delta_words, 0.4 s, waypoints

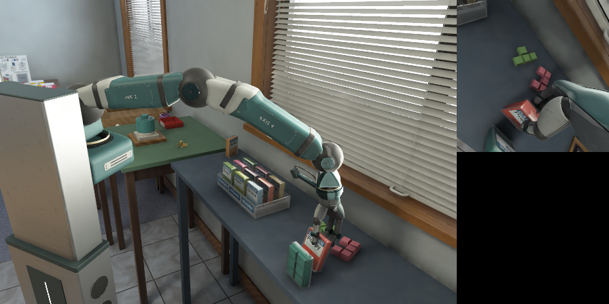R 249 556 707, -36 86 -36, 78 49 40, 19, tips 15 31 123, 21 65 125, 4 65 125. Base. Camera 643, 1 39 92, 100 -2 0

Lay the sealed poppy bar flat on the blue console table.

R left 57 up 34 away 77 tipaway 4 cw 18 tipleft 6 close 15t503525490i499482493m501491496
